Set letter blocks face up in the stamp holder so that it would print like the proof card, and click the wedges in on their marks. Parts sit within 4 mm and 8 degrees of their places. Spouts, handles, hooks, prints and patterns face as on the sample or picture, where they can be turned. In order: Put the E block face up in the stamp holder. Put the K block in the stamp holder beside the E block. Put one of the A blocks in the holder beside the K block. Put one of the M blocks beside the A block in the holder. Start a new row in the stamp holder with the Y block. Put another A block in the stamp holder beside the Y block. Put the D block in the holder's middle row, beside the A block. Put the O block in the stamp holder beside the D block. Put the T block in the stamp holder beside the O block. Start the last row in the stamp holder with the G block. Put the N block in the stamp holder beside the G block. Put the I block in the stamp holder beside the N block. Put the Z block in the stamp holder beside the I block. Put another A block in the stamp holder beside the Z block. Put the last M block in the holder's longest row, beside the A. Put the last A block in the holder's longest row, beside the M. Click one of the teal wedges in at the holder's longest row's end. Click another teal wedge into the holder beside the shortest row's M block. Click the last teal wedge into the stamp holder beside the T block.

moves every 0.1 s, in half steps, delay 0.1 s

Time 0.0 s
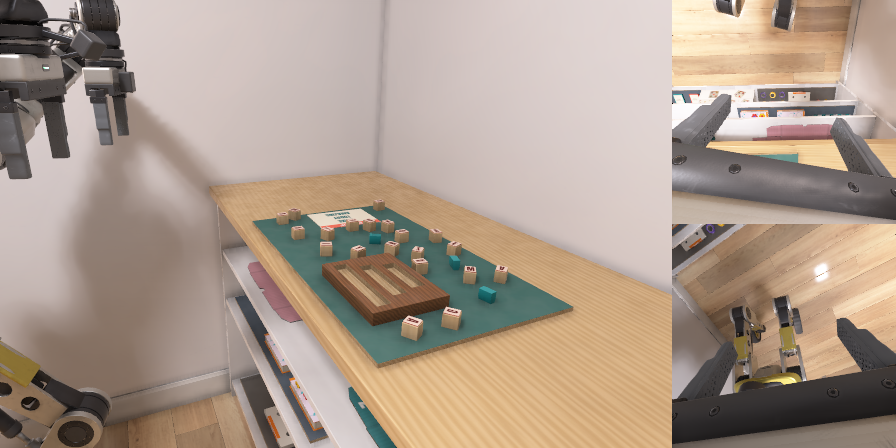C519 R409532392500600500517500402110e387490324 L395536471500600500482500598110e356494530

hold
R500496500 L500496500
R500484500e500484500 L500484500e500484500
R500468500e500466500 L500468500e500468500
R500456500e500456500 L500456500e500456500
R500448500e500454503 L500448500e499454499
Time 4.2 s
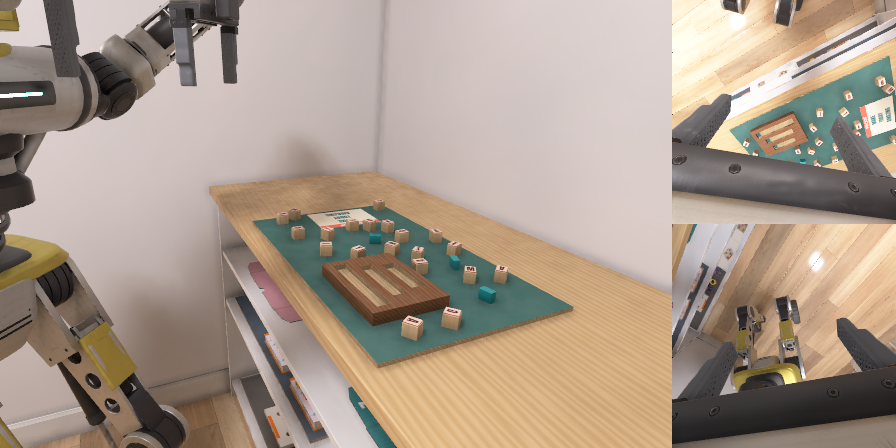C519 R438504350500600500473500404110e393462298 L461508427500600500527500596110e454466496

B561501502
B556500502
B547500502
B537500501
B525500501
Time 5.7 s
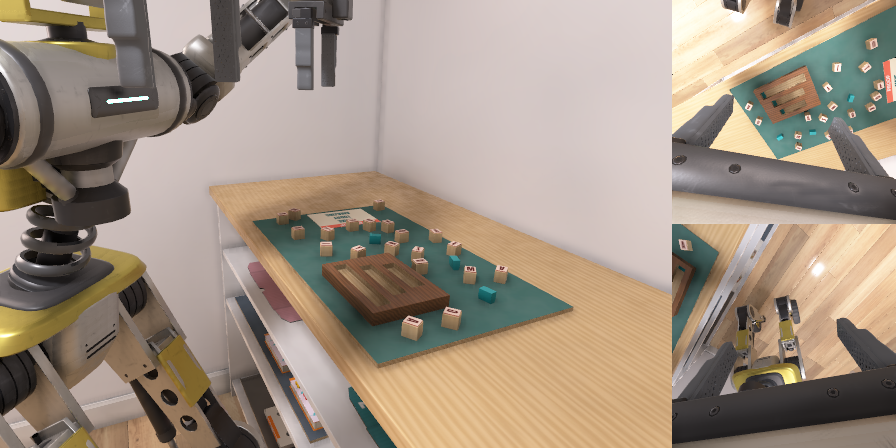C519 R472504342500600500473500404110e424462290 L495508419500600500521500598074e483466489

L529514517500430500460e490500512
L539522524500408500462e487500515
L543528528500394500500e488502517
L546534528500388500500e490504515
L546536528500388500500
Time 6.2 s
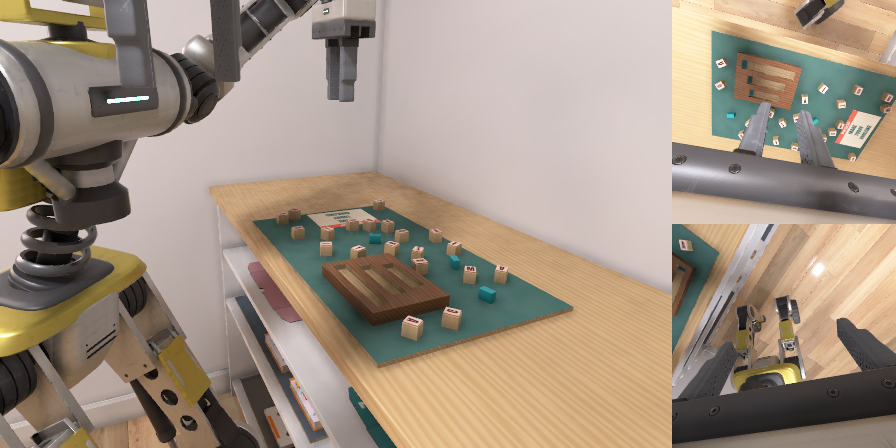C519 R472504342500600500473500404110e424462290 L506515426500600500432500573030e480466493

L546538528500388500500e505520514
L546540528500388500500e509524513
L546542528501388499500e512526513
L544542527501388499500e515532513
L546544528500386500500e514532512
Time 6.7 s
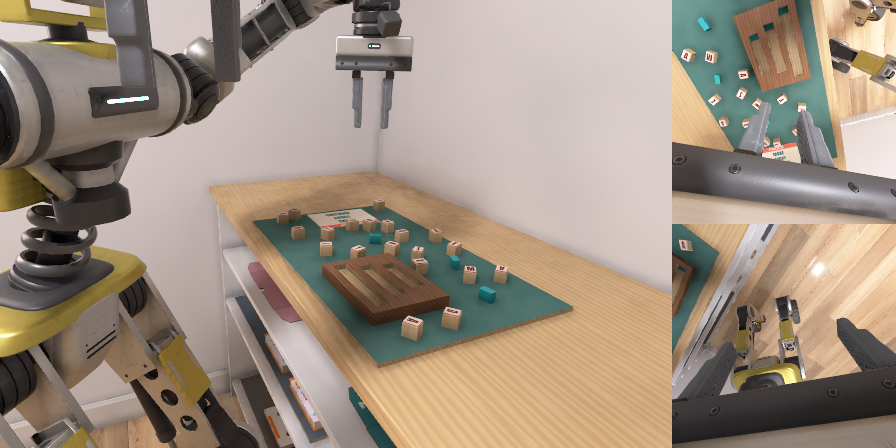C519 R472504342500600500474500404110e424462290 L517525433500600500401500489030e483473496

L546546528500386500500e514534512
L546546528500388500500e514534512
L546548528500388500500e514534509
L546550528501388499500e512530507
L543550528501388499500e514534506
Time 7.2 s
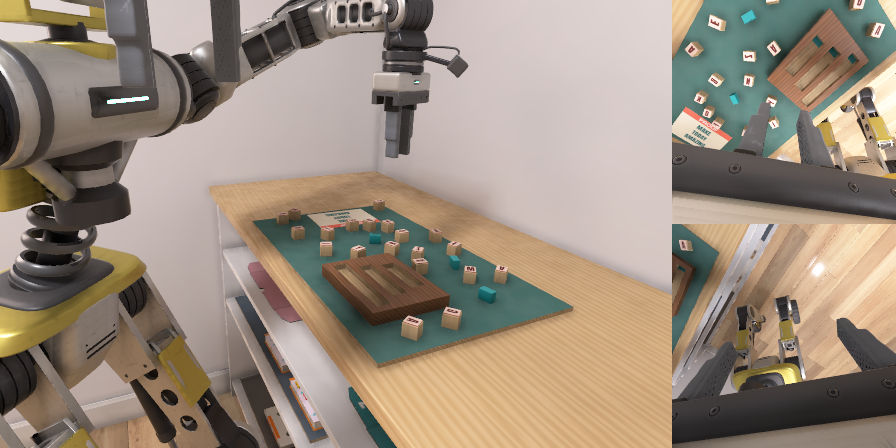C519 R472504342500600500474500404110e424462290 L530539441500600500470500405030e487482499

L543550528500386500500e511526503
L546552528500386500500e513530502
L546554528501388499500
L546556528501388499500
L546554528500388500500e516532496
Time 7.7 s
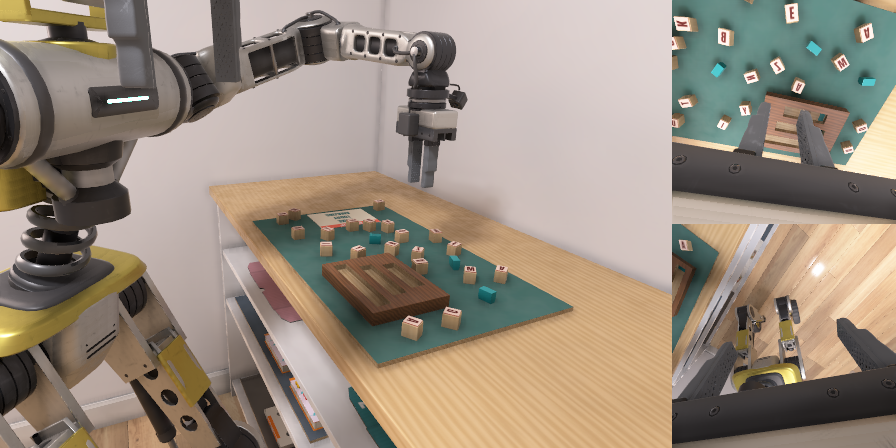C519 R472504342500600500473500404110e424462290 L541552448500600500559500420030e490489499

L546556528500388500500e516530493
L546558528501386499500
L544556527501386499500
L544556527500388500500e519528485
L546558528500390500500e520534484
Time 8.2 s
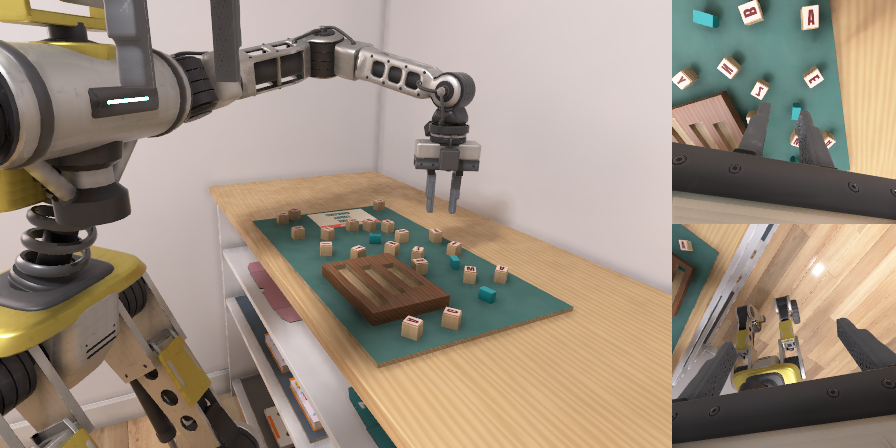C519 R472504342500600500473500404110e424462290 L555569457499600500598501521030e495496495

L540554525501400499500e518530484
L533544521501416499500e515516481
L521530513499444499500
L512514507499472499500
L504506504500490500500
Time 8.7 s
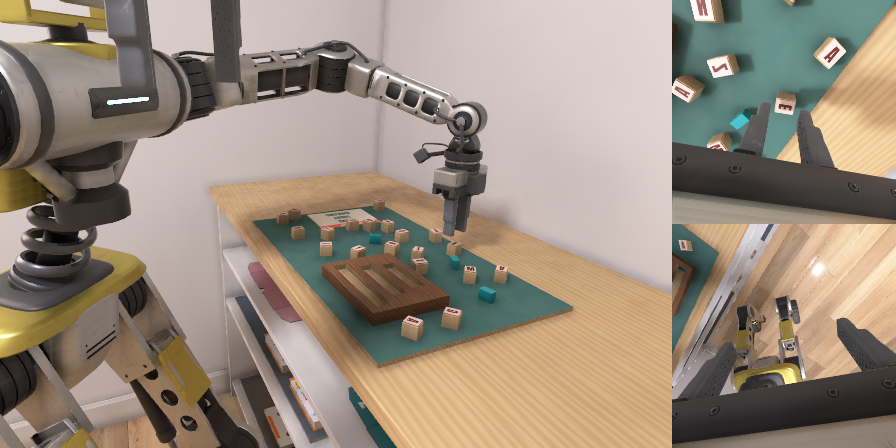C519 R472504342500600500473500404110e424462290 L561578461500600500572500570030e499501491

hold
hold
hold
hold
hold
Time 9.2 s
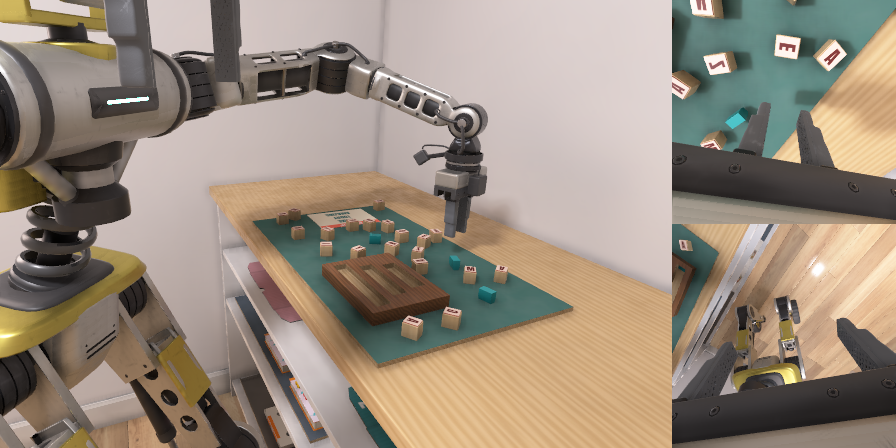C519 R472504342500600500473500404110e424462290 L561578461500600500572500570030e499501491

L490500507
L477500516
L454500535
L438500545
L445500538
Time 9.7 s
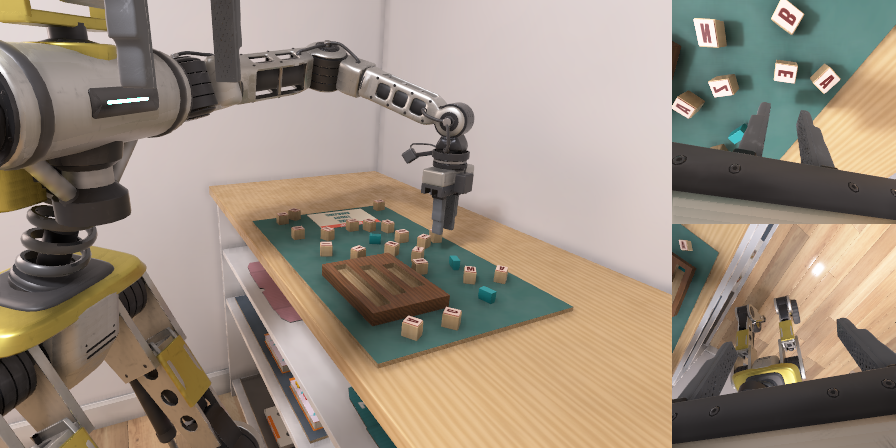C519 R472504342500600500474500404110e424462290 L552578467500600500572500570030e492501501

L465500524500502500500e466514537
L486500511e482514519
hold
L500500500
hold
hold
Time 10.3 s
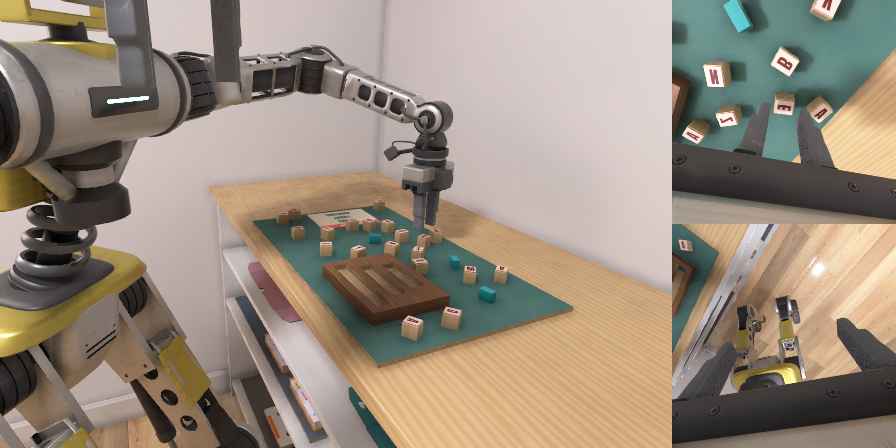C519 R472504342500600500473500404110e424462290 L548578471500600500572500569030e487503505

hold
L500516500
L500532503
L500536503
L500530500
hold
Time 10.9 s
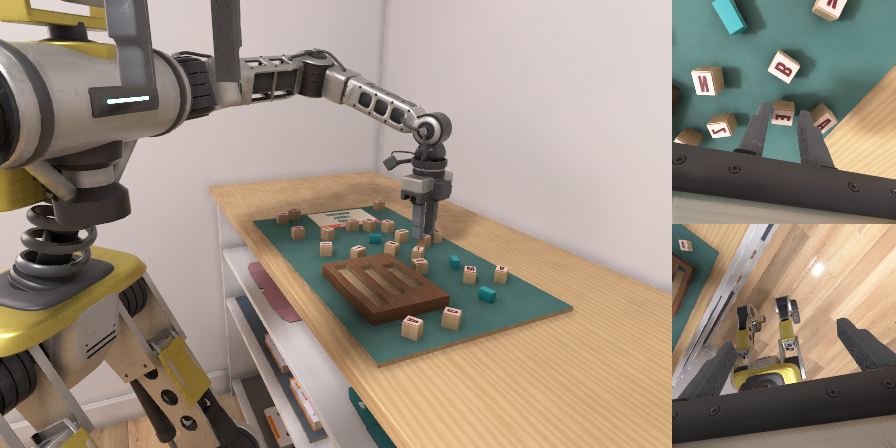C519 R472504342500600500473500404110e424462290 L548585471500600500573500569030e489505505

L500506500
L500500500
hold
L500500500500500500470
L500500500
hold
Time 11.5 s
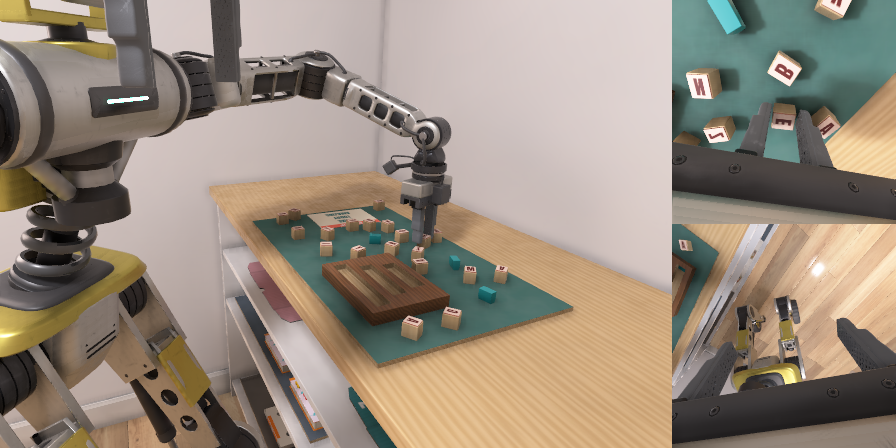C519 R472504342500600500473500404110e424462290 L548585471500600500573500569023e489505505

hold
L500498500
L500490500
L500480500
L500466500
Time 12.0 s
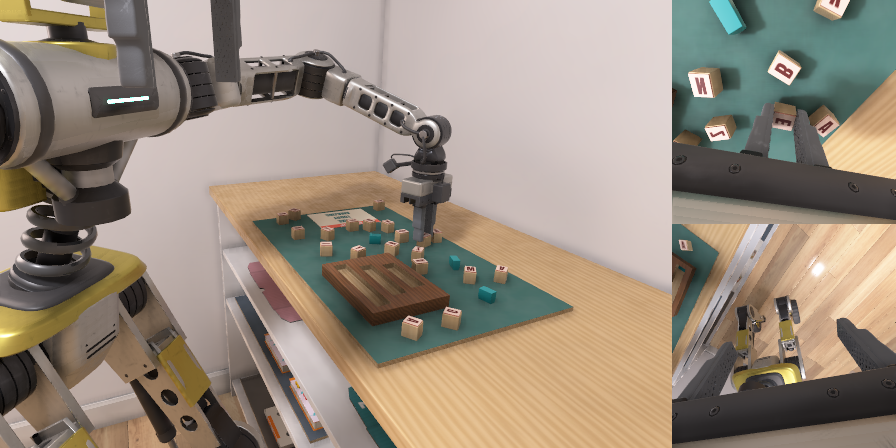C519 R472504342500600500473500404110e424462290 L548582471500600500573500569023e488505505

L500456500
L497454494500510500500
L495460489500526500500
L489474480501552501500
L485488473501576501500
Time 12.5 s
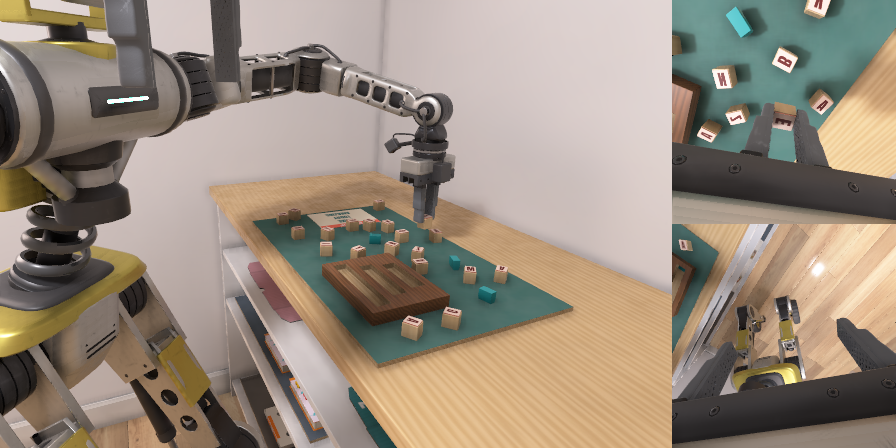C519 R472504342500600500473500404110e424462290 L546573469500600500585500553023e487502506

L481496465500592500500e506494495
L479500463500600500500e506494495
L479500460500602500500e506496495
L479500460499604501500e507500493
L479500460499604501500e507496490
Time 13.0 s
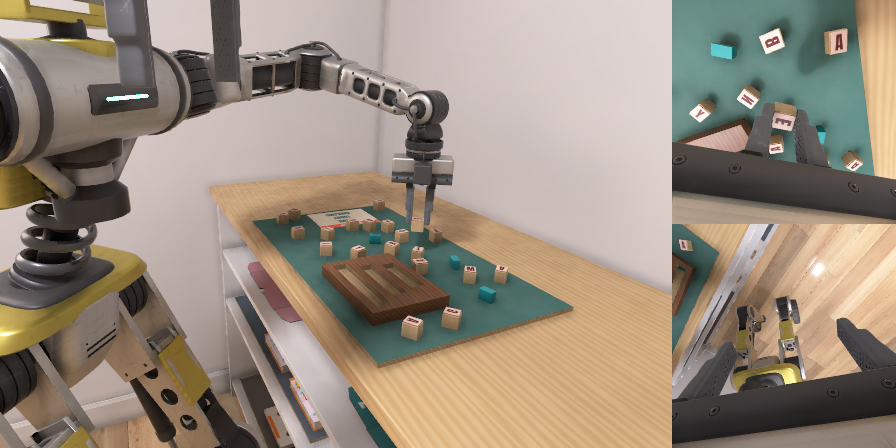C519 R472504342500600500473500404110e424462289 L540572458500600500590500456023e488501505

L479500460500604500500
L480500461499604499500
L480500461500604500500
L479500460500604500500
L479500460500604500500e513492485
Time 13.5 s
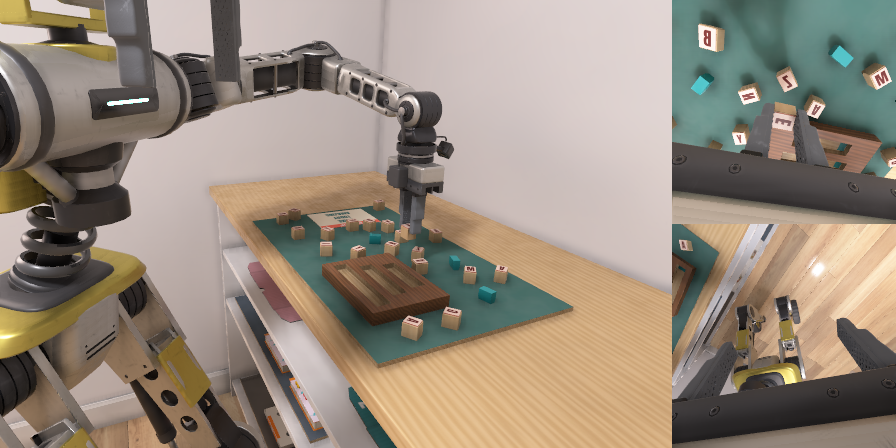C519 R472504342500600500474500404110e424462290 L535573447500600500515500401023e491501502

L479500460499604501500
L479500460499604501500
L477500461500604500500
L479500463499602499500
L481504465500592500500e515498481
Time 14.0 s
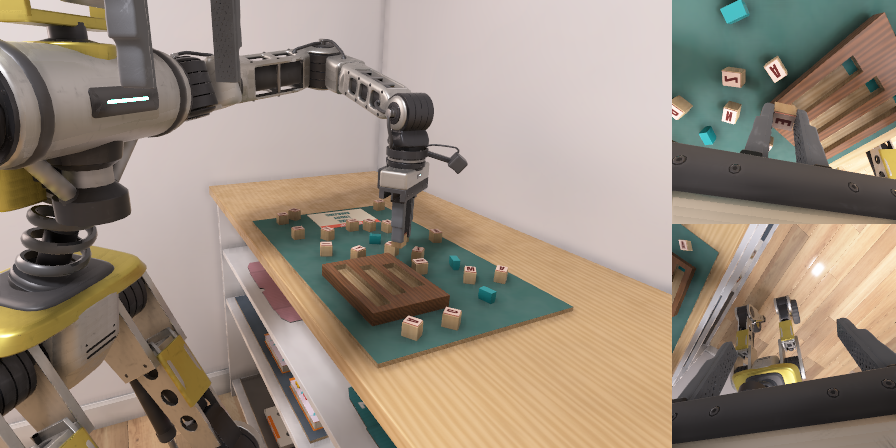C519 R472504342500600500473500404110e424462290 L529573436500600500428500430023e494501498

L484508471500576500500e513496482
L491508481500550500500e507496490
L495508491499528501500
L499504496
L500500497500502500500
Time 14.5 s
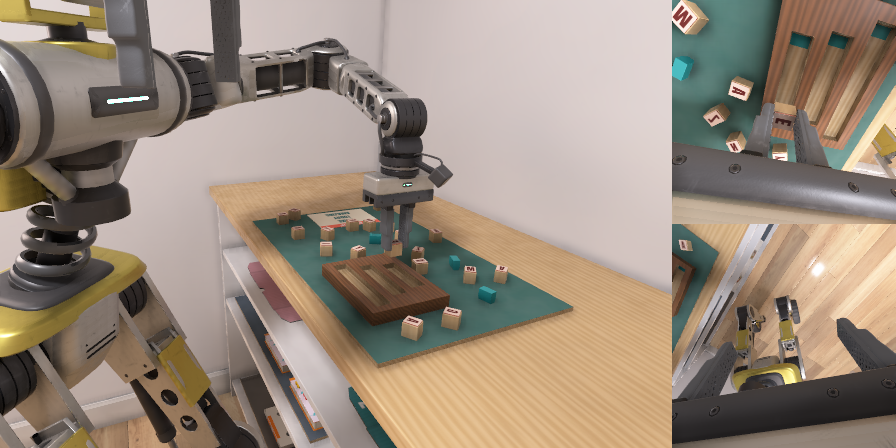C519 R472504342500600500473500404110e424462290 L527574433499600500409499458023e496500495

hold
hold
L500512503
L498526504
L497534503
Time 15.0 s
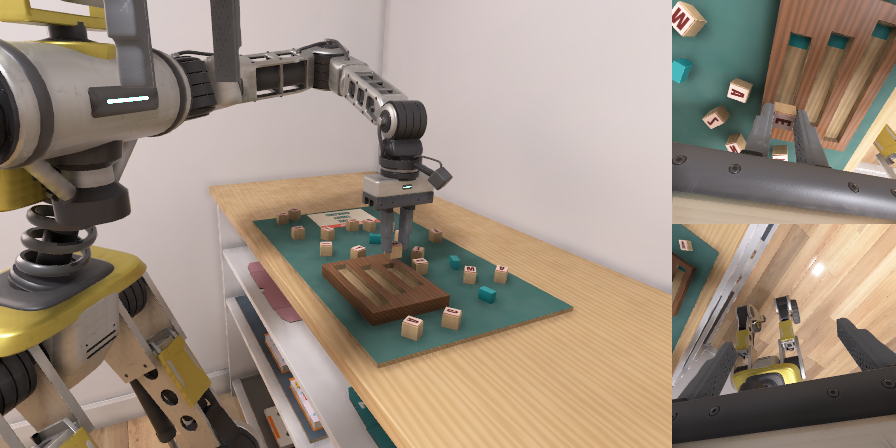C519 R472504342500600500473500404110e424462290 L527578433500600500409500458023e497501495

L499532501
L499524501
L500516503
L500508503
hold
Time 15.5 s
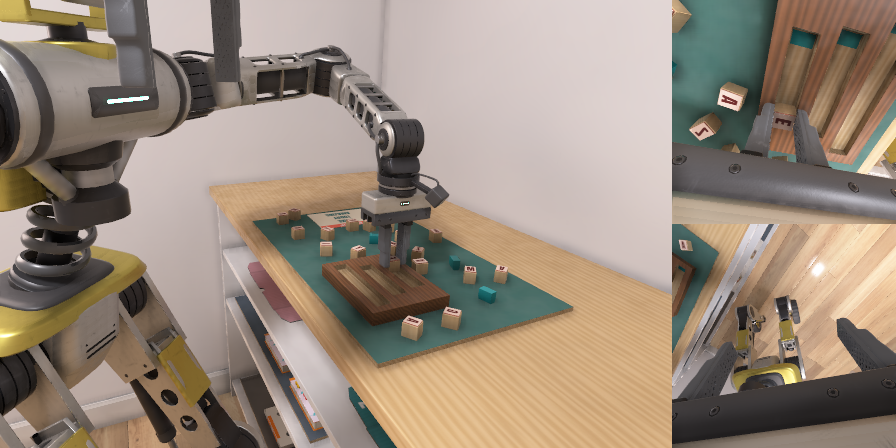C519 R472504342500600500473500404110e424462290 L527582433500600500409500458023e497504495

hold
L500500500500500500510
L500500500500500500507
hold
hold
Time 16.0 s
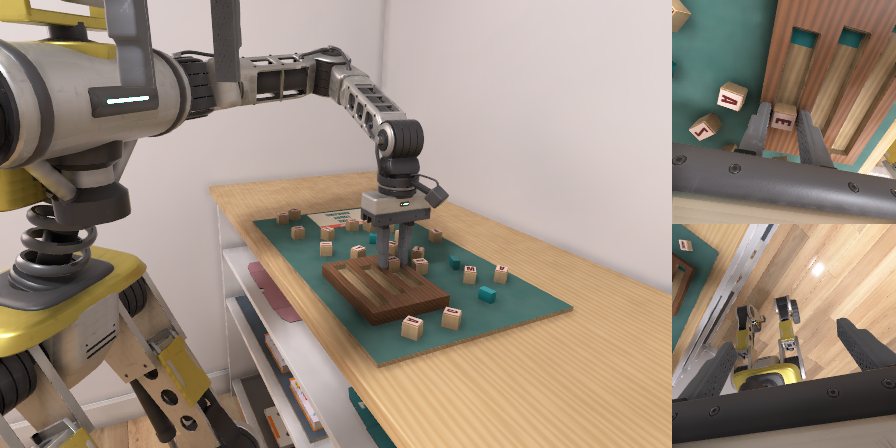C519 R472504342500600500473500404110e424462290 L527582433500600500409500458030e497504495

L500496500
L500488500
L500478500
L500470503500502500500
L501470518500514500500
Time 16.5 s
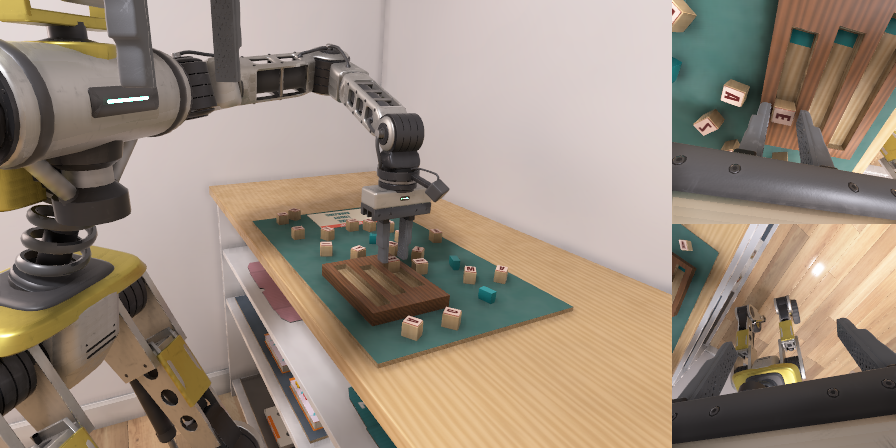C519 R472504341500600500473500404110e424462290 L527577434500600500409500459030e496502496

L504480543500530500500
L508490572500550500500
L508498599500568500500
L509500618500580500500
L510500625500584500500
